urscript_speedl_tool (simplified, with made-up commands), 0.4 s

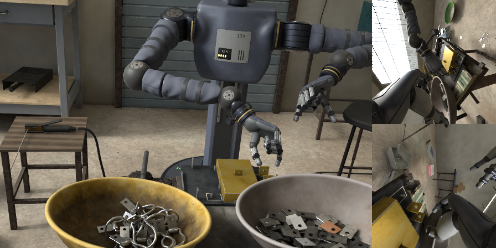R 275 593 1071, 4 64 -76, 100 0 6, 22, tips 15 21 124, 15 73 125, 6 44 74, -10 40 66, -22 39 60. L 411 483 1151, 4 64 -76, 100 0 6, 71, tips 15 12 123, 15 -104 124, 6 -43 74, -10 -40 67, -22 -39 61. Base. Camera 1296, 3 42 91, 100 -6 0

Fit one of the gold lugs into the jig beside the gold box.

right: speedl(in_tool([0.023, 0.000, 0.042, 0.00, 0.00, 0.00]), a=5)
right: rq_move(196)
right: set_thumb([0.000, 0.000, 0.000])
right: set_index([0.000, 0.000, 0.000])
right: set_middle([0.000, 0.000, 0.000])
right: set_ring([0.000, 0.000, 0.000])
right: set_little([0.000, 0.000, 0.000])
left: speedl(in_tool([0.000, 0.000, 0.000, 0.00, 0.00, 0.00]), a=5)
left: rq_move(66)
left: set_thumb([0.000, 0.000, 0.000])
left: set_index([0.000, 0.000, 0.000])
left: set_middle([0.000, 0.000, 0.000])
left: set_ring([0.000, 0.000, 0.000])
left: set_little([0.000, 0.000, 0.000])
set_base([0.000, 0.000, 0.000])
